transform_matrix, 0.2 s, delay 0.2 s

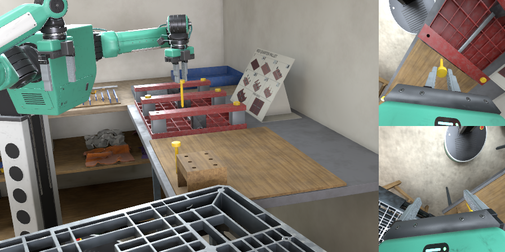R 327 -386 337, 0 0 -100, 0 100 0, 110. L 498 170 235, 0 0 -100, 53 85 1, 26. Base. Camera 1037 -1473 576, -29 91 -29, 96 29 -4
right matrix: -1.000 0.001 -0.003 0.327 0.001 1.000 0.000 -0.386 0.003 0.000 -1.000 0.337; gripper: 0.110
left matrix: -0.847 0.531 0.005 0.498 0.531 0.847 0.004 0.170 -0.002 0.006 -1.000 0.235; gripper: 0.026
base: 0.000 0.000 0.000

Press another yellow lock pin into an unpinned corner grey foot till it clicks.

right matrix: -1.000 0.001 -0.002 0.327 0.001 1.000 0.000 -0.386 0.002 0.000 -1.000 0.337
left matrix: -0.717 0.697 0.005 0.414 0.697 0.717 0.004 0.159 0.000 0.006 -1.000 0.248; gripper: 0.001
